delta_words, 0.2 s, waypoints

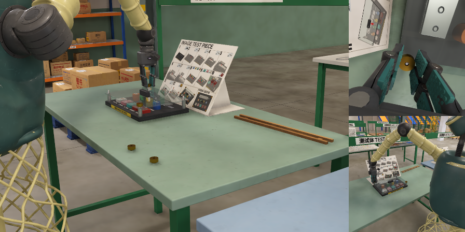R -134 387 1950, 0 100 0, -91 0 -41, 23. Base. Camera 466, -1 27 96, 100 3 0

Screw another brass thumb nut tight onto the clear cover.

R down 1 cw 1 open 14 B500500500
